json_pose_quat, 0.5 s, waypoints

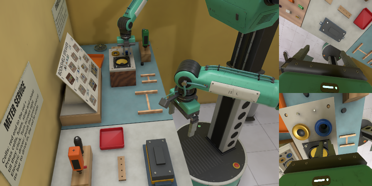R 413 -485 156, 0 1 -100, -94 35 0, 17. L 550 290 333, 0 0 -100, 0 -100 0, 110. Base. Camera 938 737 963, -34 -68 -65, -89 46 -1
{"right": {"position": [0.413, -0.485, 0.156], "rotation": [0.002, -0.572, 0.820, 0.003], "gripper": 0.017}, "left": {"position": [0.550, 0.290, 0.333], "rotation": [0.000, 1.000, 0.000, -0.001], "gripper": 0.110}, "base": [0.000, 0.000, 0.000]}

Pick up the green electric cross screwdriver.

{"right": {"position": [0.360, -0.515, 0.208], "rotation": [0.000, -0.743, 0.669, 0.001], "gripper": 0.062}, "left": {"rotation": [0.001, 1.000, 0.000, -0.001]}}
